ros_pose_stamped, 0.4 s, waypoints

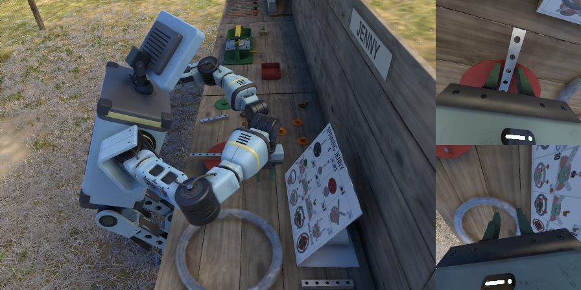R 470 -338 1042, 0 0 -100, 99 -17 0, 34. L 510 -94 941, 0 -1 -100, -26 -96 1, 34. Base. Camera 239 -1089 1811, 9 78 -62, 98 -18 -8
right_pose: {position: {x: 0.4702, y: -0.3381, z: 1.0418}, orientation: {x: 0.765, y: 0.644, z: -0.002, w: 0.001}}
right_gripper: {position: 0.0341}
left_pose: {position: {x: 0.5096, y: -0.0939, z: 0.9414}, orientation: {x: 0.991, y: -0.133, z: -0.001, w: 0.004}}
left_gripper: {position: 0.0337}
base: {forward: 0.0000, left: 0.0000, turn_left: 0.000}

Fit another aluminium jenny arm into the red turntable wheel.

right_pose: {position: {x: 0.4830, y: -0.4270, z: 1.0103}, orientation: {x: 0.896, y: 0.444, z: -0.002, w: -0.001}}
left_pose: {position: {x: 0.5039, y: -0.0384, z: 0.9926}, orientation: {x: 0.991, y: -0.133, z: -0.001, w: 0.004}}
base: {forward: 0.0000, left: 0.0001, turn_left: 0.000}
